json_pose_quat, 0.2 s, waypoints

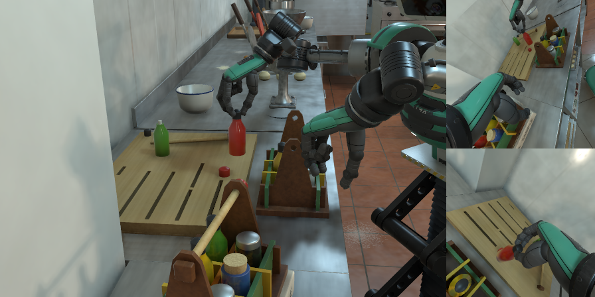R 529 -159 196, 8 0 -100, 99 -14 8, 12, tips 15 34 123, 24 60 125, 6 62 125, -11 43 56, -22 42 51. L 520 279 213, 2 -7 -100, -32 94 -8, 40, tips 15 -19 124, 24 -75 126, 7 -75 125, -10 -41 66, -21 -39 59. Base. Camera 896 930 549, -27 -89 -36, -95 30 -3
{"right": {"position": [0.529, -0.159, 0.196], "rotation": [0.027, 0.754, 0.656, 0.031], "gripper": 0.012, "thumb": [0.015, 0.034, 0.123], "index": [0.024, 0.060, 0.125], "middle": [0.006, 0.062, 0.125], "ring": [-0.011, 0.043, 0.056], "little": [-0.022, 0.042, 0.051]}, "left": {"position": [0.520, 0.279, 0.213], "rotation": [0.006, -0.164, 0.986, -0.037], "gripper": 0.040, "thumb": [0.015, -0.019, 0.124], "index": [0.024, -0.075, 0.126], "middle": [0.007, -0.075, 0.125], "ring": [-0.010, -0.041, 0.066], "little": [-0.021, -0.039, 0.059]}, "base": [0.000, 0.000, 0.000]}

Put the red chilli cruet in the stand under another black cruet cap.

{"right": {"position": [0.507, -0.104, 0.201], "rotation": [0.026, 0.754, 0.656, 0.029], "gripper": 0.000, "thumb": [0.017, 0.057, 0.114], "index": [0.022, 0.048, 0.121], "middle": [0.006, 0.050, 0.119]}, "left": {"index": [0.024, -0.074, 0.125]}}
